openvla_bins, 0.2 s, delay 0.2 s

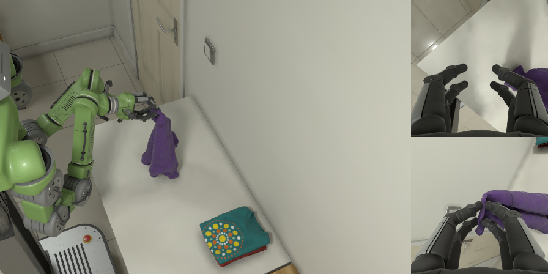R -186 -109 1606, 79 -2 62, -27 89 37, 0, tips 18 0 146, 18 11 148, -18 8 147, -18 -8 149. L -387 -90 1907, 19 51 84, 95 12 -28, 44, tips 18 30 146, 18 -30 147, -18 -30 147, -18 30 147. Base. Camera 1658, 5 -61 -79

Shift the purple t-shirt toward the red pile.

130 152 132 125 121 133 0 128 128 128 128 128 128 128 128 128 128 128 128 128 128 128 128 128 128 89 128 128 128 128 128 128 128 128 128 128 128 128 128 128 128
